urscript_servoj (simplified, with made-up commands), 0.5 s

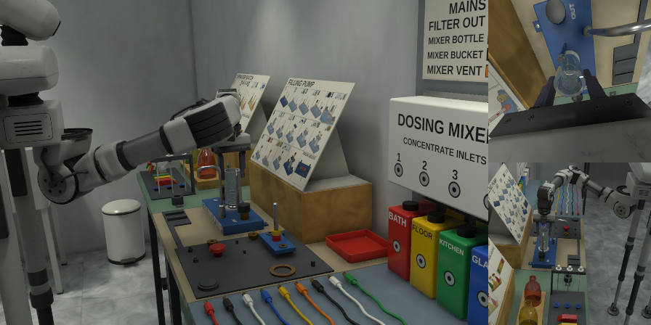R joints 32 108 -85 104 -71 91 -17, 687 180 132, 0 0 -100, -100 1 0, 51. Torso joints 549. Base. Camera 315 -1135 485, 29 93 -23, 95 -31 -5
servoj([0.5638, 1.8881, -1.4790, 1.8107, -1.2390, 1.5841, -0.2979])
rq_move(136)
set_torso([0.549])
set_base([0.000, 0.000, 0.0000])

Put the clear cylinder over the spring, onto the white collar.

servoj([0.5657, 1.8683, -1.5046, 1.8262, -1.2644, 1.5610, -0.2927])
rq_move(154)
